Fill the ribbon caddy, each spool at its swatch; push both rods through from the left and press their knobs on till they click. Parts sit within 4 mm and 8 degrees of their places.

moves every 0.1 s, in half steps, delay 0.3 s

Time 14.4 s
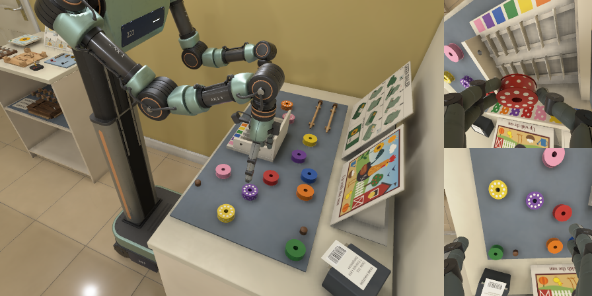C540 R528637396500600500540500592126t500425646i512574647m488574647e458606424 L544661490501587451572534561047t500532645i512470646m488466646e472628550

hold
hold
hold
L497498498499498502500
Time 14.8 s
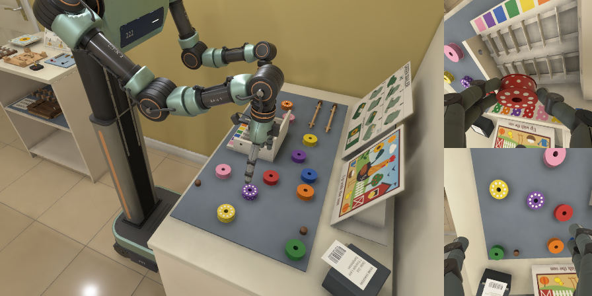C540 R528637397500600500540500592126t500425646i512574647m488574647e458606424 L544661490501587451572534561047t500532645i512470646m488466646e472628550

L498496499499492509500
L500494500496486518500i500505498
L502492501494476529500
L502494501491470537500
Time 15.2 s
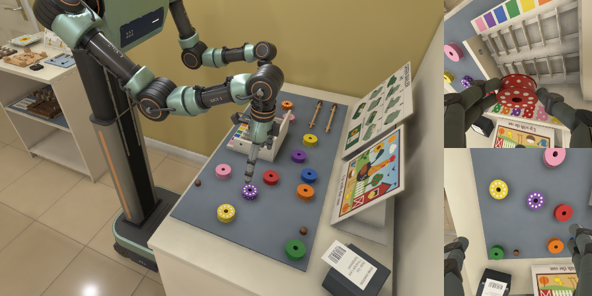C540 R528637396500600500540500592126t500425646i512574647m488574647e458606424 L544661490501587450571535562047t500532645i512470646m488466646e472628551

L503496499491466541500
L502498497489464545500
L503498495489464545500
L502500497490462546500
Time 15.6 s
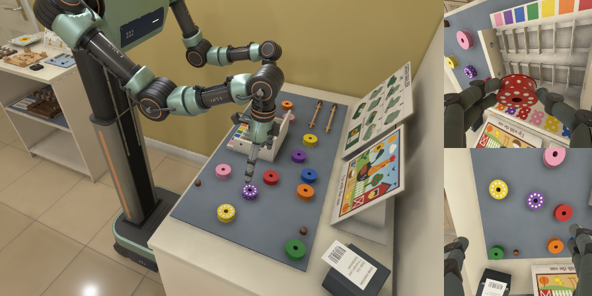C540 R528637396500600500540500592126t500425646i512574647m488574647e458606424 L545660489490583445545553572047t500532645i512471645m488466646e478626553

L502502497490462546500
L502502497489464545500
L502502497489464545500
L502502497489464545500
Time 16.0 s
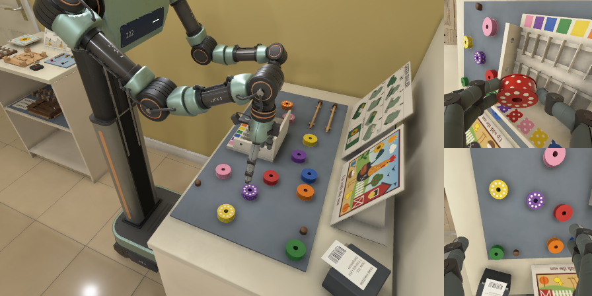C540 R528637396500600500540500592126t500425646i512574647m488574647e458606424 L545660488481575436510566575047t500532645i512471645m488466646e482624554

L502502497489462545500
L502504497490462543500
L499506497490462546500
L499506497491464544500
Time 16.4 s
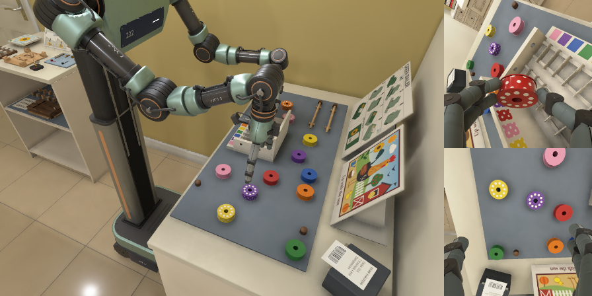C540 R528637396500600500540500592126t500425646i512574647m488574647e458606424 L546661487476562425468568566047t500532645i512471645m488466646e484623557

L499506497492468540500
L499506497492472532500
L498504499494480525500
L497502501497486517500
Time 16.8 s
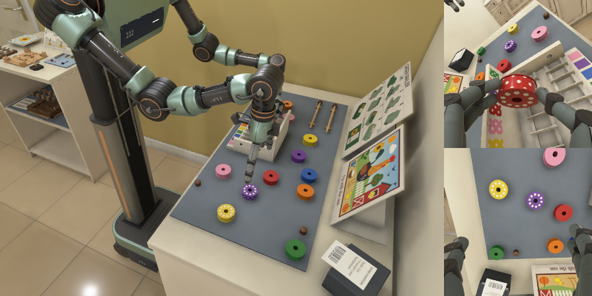C540 R528637396500600500540500592126t500425646i512574647m488574647e458606424 L547662486480548415430553547047t500532645i512471645m488466646e483623560

L497500501496492510500
hold
hold
L498520499502500497500
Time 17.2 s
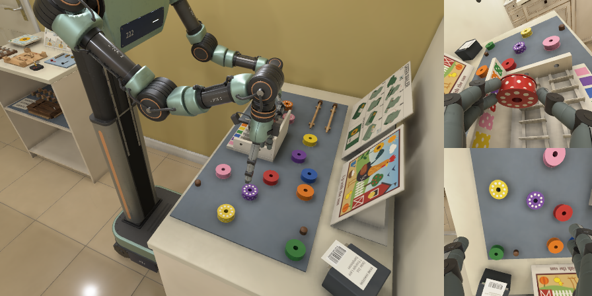C540 R528637396500600500540500592126t500425646i512574647m488574647e458606424 L547663486484543411418544537047t500532645i512471645m488466646e482623561

L499540497503500495500
L499548497503500495500
L501544498
L503538499
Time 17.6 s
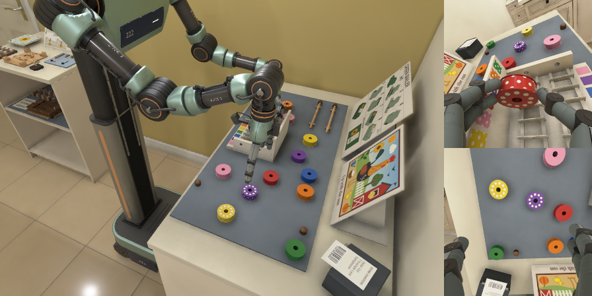C540 R528637396500600500540500592126t500425646i512574647m488574647e458606424 L547668486485544411418545536047t500532645i512471645m488466646e482624560

L501530498
L498524499
L498518499
L500510500
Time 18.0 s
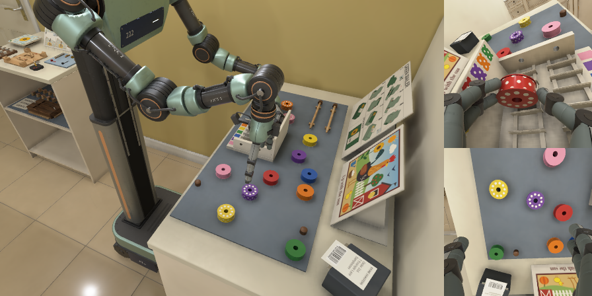C540 R528637396500600500540500592126t500425646i512574647m488574647e458606424 L548675485485544412419546537047t500532645i512471645m488466646e483623557

hold
L497498501
hold
Lt500493499i500504499m500509498
